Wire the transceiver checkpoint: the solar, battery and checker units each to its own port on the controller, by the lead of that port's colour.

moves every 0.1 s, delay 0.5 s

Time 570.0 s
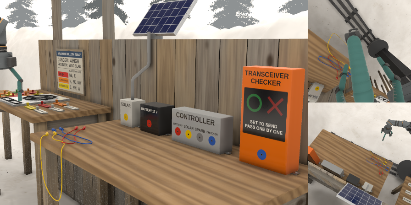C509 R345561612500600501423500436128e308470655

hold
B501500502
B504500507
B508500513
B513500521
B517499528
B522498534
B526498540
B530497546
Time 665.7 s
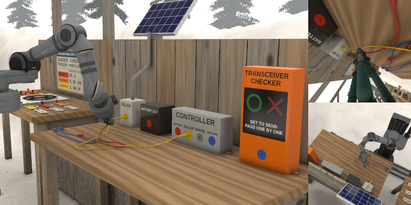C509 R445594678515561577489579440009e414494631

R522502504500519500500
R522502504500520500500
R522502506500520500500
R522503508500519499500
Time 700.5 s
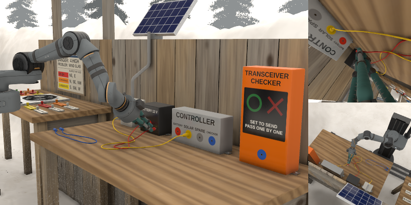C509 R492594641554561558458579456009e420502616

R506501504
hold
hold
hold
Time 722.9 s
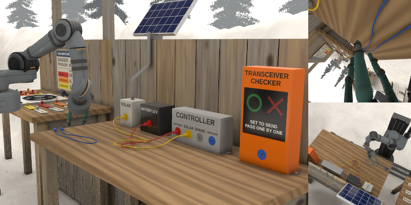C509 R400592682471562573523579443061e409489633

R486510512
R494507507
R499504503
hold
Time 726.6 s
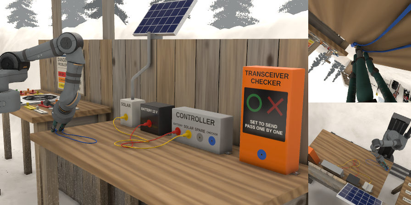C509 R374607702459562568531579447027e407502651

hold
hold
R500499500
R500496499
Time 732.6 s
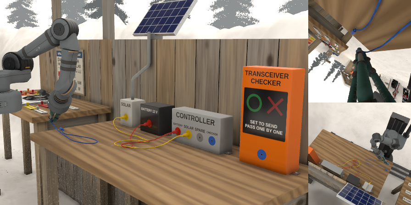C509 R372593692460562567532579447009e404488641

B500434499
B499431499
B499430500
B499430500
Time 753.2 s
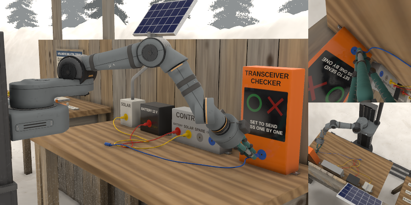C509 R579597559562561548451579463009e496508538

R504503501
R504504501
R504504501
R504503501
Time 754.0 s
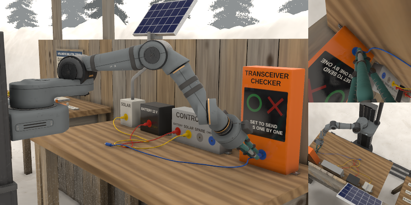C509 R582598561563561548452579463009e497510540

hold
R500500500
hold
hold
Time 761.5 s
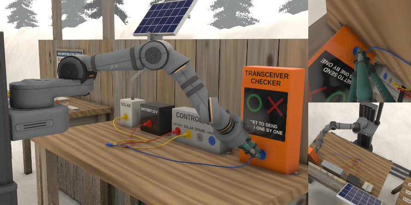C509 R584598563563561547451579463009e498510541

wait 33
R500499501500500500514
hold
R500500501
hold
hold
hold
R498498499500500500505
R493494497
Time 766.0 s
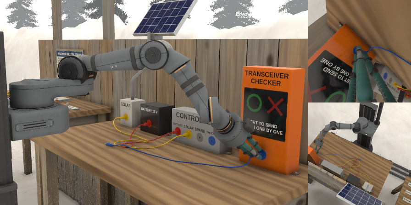C509 R584598563563561547451579463023e498510541

R454491517500483501515
R457495517500480501500
R458497518501479501500
R458498519501479501500
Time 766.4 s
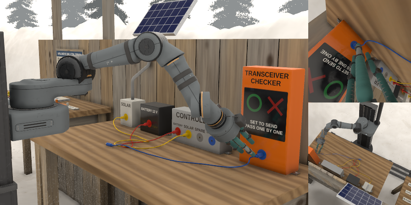C509 R574592564562561549453579462043e493504542

R459498520500479501500
R459498519500480500500
R459499519500480500500
R459500519500479501500
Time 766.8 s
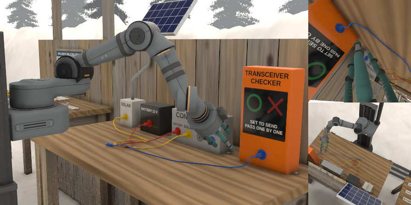C509 R555588571549561562463579451061e487496541

R460501520500479501500
R460501520500480501500
R459501521500480501500
R459502521500479501500
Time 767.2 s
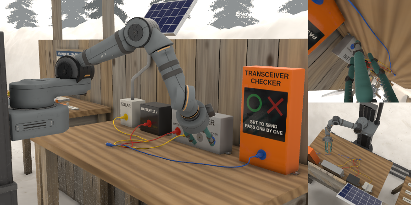C509 R538587579530561573478579443061e486493540

R460502520500479500500
R461502520500480500500
R461502521500481500500
R461503521500480501500
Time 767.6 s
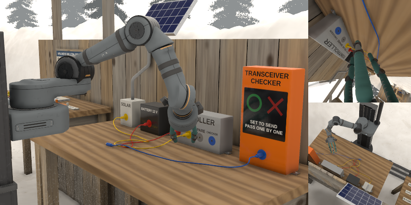C509 R521587588507561579496579439061e487492542

R461503520500480501500
R462504520500481500500
R462504520500481500500
R462504521500480501500
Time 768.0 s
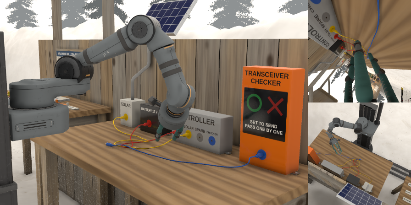C509 R504588597484561577514579440061e488491548

R463505521500480501500
R462506522500481500500
R460508524500483500500
R458509527500486500500
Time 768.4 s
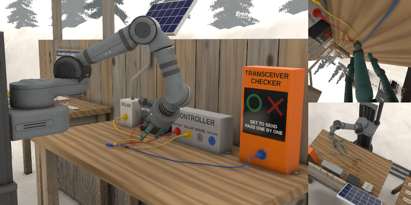C509 R488589606463561570530579447061e488491558

R460511527500491500500
R467512524
R477511518
R487509512
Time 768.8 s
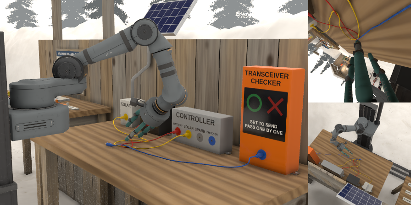C509 R471591615444561556544579457061e488492572

R495506507
R499503503
hold
hold
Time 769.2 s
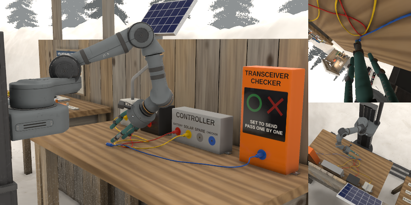C509 R455596627438561549549579463061e483494586

hold
hold
hold
hold
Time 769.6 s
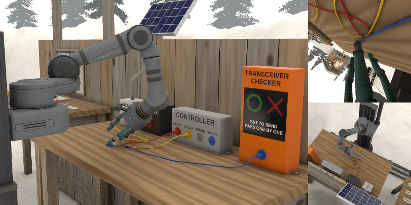C509 R453599629438561549548579463061e482496589

R500501500500500500460
R499503502500500500460
R499504503500501500460
R499504503499501500463
R499504502499501500500
R498505502500501500500
R498505502500502500500
R499504503
R499504503500501500500
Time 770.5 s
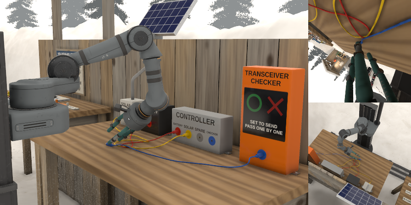C509 R453600630439561550548579462049e482497590

R498505503500501500500
R498505502500502499500
R499504502
R499504502500501500500
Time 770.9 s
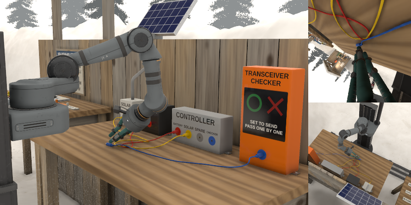C509 R452602631439561551547579461020e482499590

R499504503
R499504504
R499504504
R498504503
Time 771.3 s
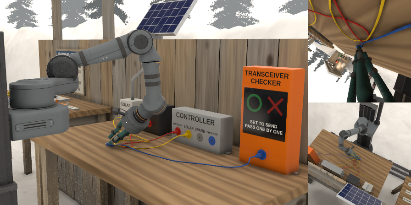C509 R452603632440561551547579460020e482500591

R498504503
R499504503
R499504503
R499504503
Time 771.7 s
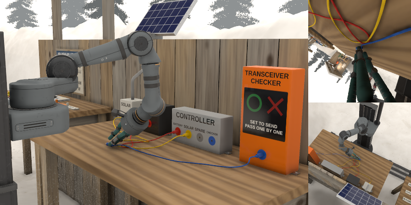C509 R451605633441562552546579459020e482502592

R500500500
hold
hold
hold
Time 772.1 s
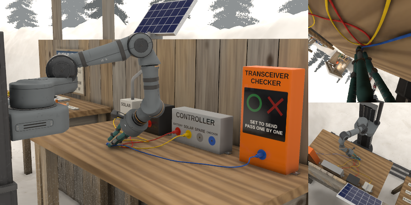C509 R450607635441562552546579459020e482504593

hold
hold
R501501500500500500497
R501503501500500500481
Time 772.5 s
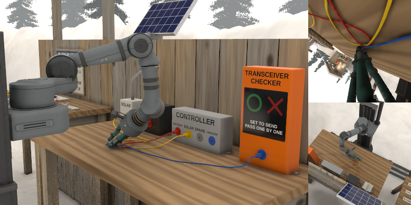C509 R450607635441562552546579459020e482504594

R501503501
R500503501
hold
hold
hold
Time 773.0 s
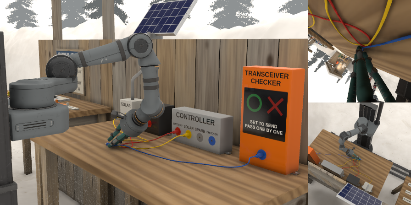C509 R450607635441562552546579459018e482504593

hold
hold
hold
hold
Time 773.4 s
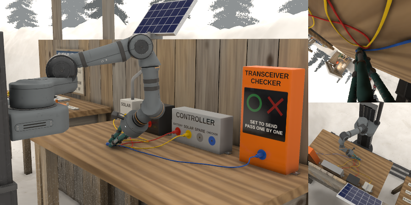C509 R451608635441561552546579459010e482505594

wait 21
R500502500
hold
hold
hold
hold
hold
hold
hold
hold
hold
hold
hold
hold
R502495499
R505487497
R514477493500504500500
R523471489500509500500
R528474488500514501500
R528480489500518501500
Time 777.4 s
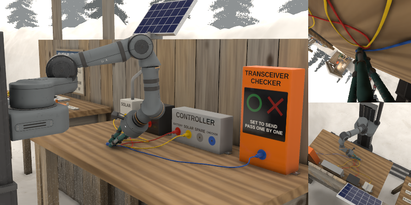C509 R451608635441561552546579460009e482505593

R528486490501519501500
R528489490501519500500
R529491489500519500500
R530492489500519500500
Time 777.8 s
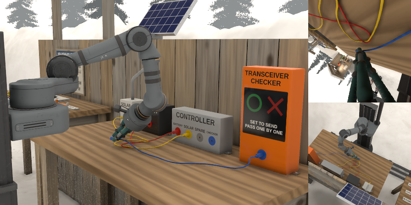C509 R455601633444562554545578457009e481496588

R531493489500519500500
R530495489500519500500
R531496489500519500500
R531497489500519500500
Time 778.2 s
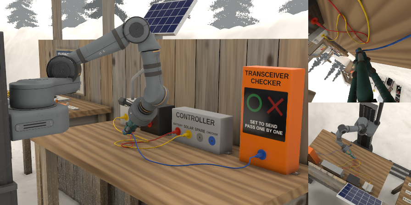C509 R469592627462562569530579446009e480490577

R531498488500519499500
R531499488500520499500
R531500488500520500500
R530501488500519500500
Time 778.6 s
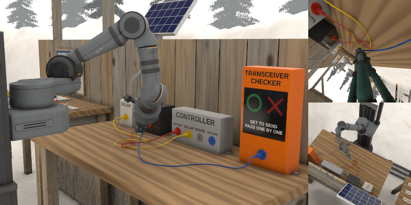C509 R482589622483562577513579440009e478487568

R531502488500519499500
R531502488500519499500
R531503489500520500500
R531504489500520500500
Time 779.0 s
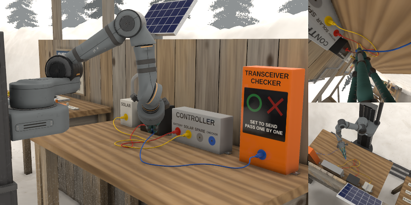C509 R495588617506562578496579438009e476486563

R531505489499519499500
R532505489499519499500
R535507490500519500500
R537510491500518500500
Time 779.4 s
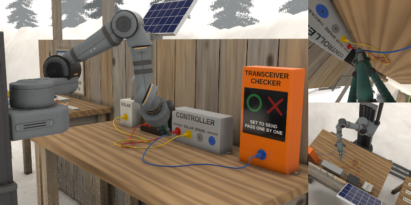C509 R508589612528561574479579442009e474486561

R537512495500512500500
R533511499
R524509502499502499500
R515505503
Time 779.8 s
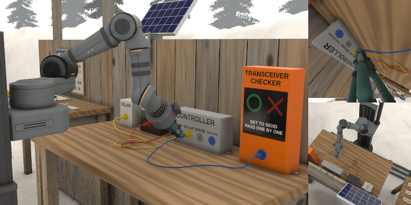C509 R520591607545562564465579449009e472488564

R506502503
R501500501500500500500
hold
hold
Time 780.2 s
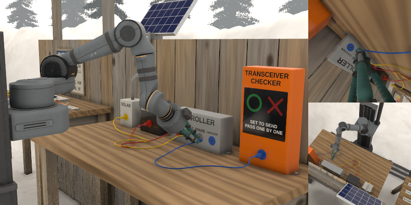C509 R537596604557562554455579458009e477494567

hold
hold
hold
hold
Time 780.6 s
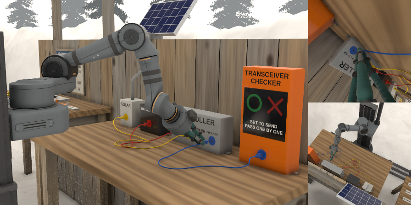C509 R541598605558562553455579458009e478496569

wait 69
R501500501
R502499503
R503498504501500500500
R503498504
R503498503
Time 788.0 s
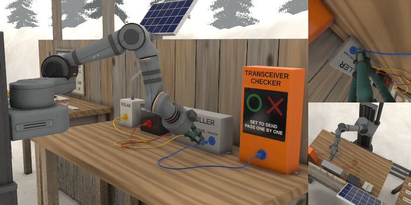C509 R541598605558562553455579458009e478496568

R503498504
R504499503
R504502502
R504503501
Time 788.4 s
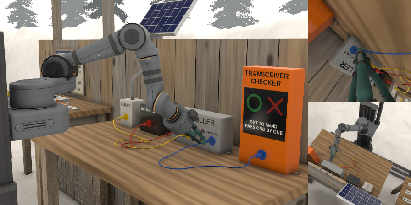C509 R542597606558561553455579458009e479496569

R504503501
R504503501
R504503502
R504503502
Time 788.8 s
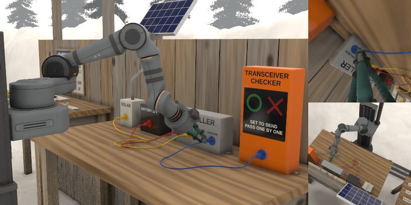C509 R543597607558561553455579458009e479496570

R504504501
R500500500
hold
hold
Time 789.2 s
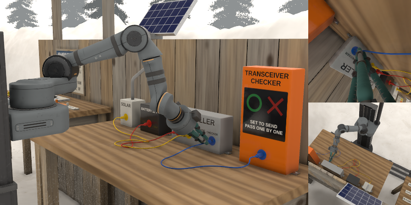C509 R545598608558561553455579458009e480498571

R500500500
hold
hold
R500499501
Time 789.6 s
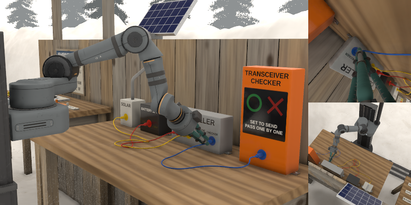C509 R546599608558561553455579459009e481498571

R500497502
R502496504
R505497506
R508498509501500500500
R510498511
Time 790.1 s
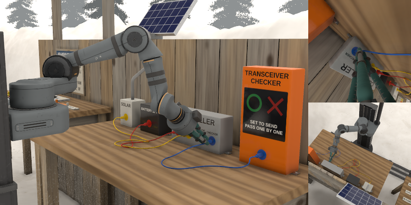C509 R546599608558561553455579458009e481498571

R512498512
R513497514
R514497515
R515497516
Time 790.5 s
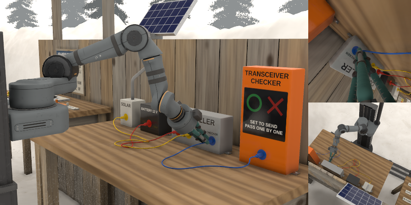C509 R546598609558562553454578458009e480497572

hold
R514497516
R511497512
R507498509
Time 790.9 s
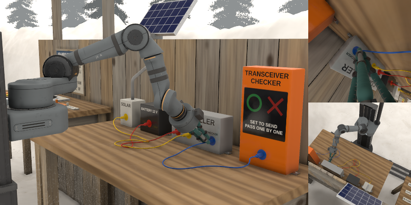C509 R547598609556564552452577457009e481497573

R504499505
R501499502
R500499502
hold
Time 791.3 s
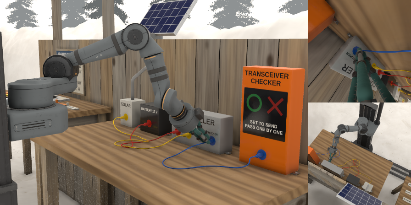C509 R547598609556565552452576457009e481497573

hold
hold
hold
hold
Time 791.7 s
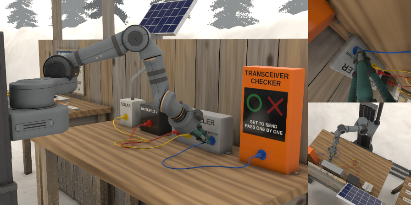C509 R547598609558562553454579459009e481497572

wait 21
R500499502500500499514
hold
hold
R501501500
R501501499500500500505
R498497498
R495493496500500500519
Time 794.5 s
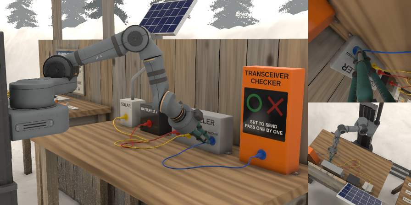C509 R547598609558562553454579459012e480498572

R489486492
R483479486500500501535
R477473480
R472471476500499500523
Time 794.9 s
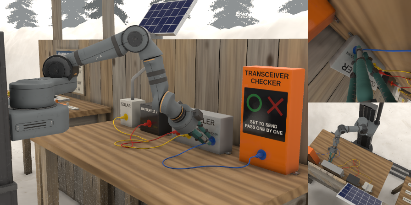C509 R547598609559561553455579459027e480498572

R469473475
R469476475
R472480477
R477486480
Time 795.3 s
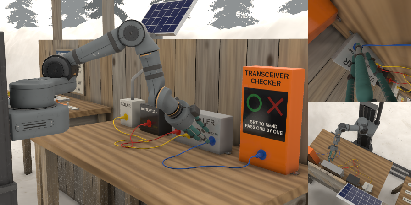C509 R542592606559562553454579459048e477492570

R484491486
R490495491
R494498495
hold
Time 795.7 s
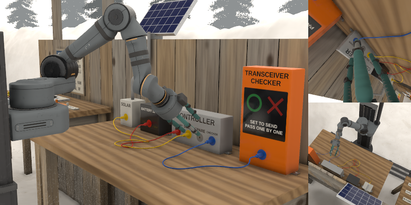C509 R530580596559561553455579459071e466479563

hold
hold
hold
hold
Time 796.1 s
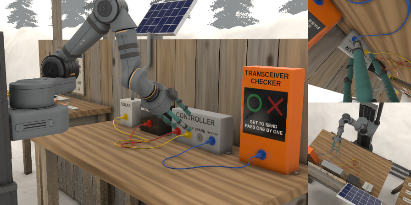C509 R522575589559561553455579459071e461474558

hold
hold
hold
hold
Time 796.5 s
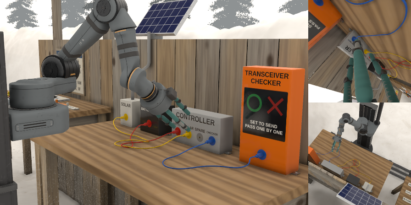C509 R521575589558561553455579459071e460474557

hold
hold
hold
hold
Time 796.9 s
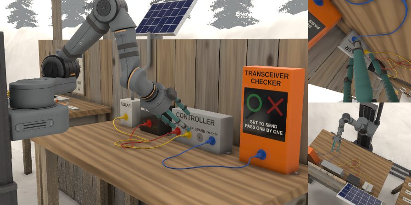C509 R521575589558561553455579459071e460474557

hold
hold
hold
hold
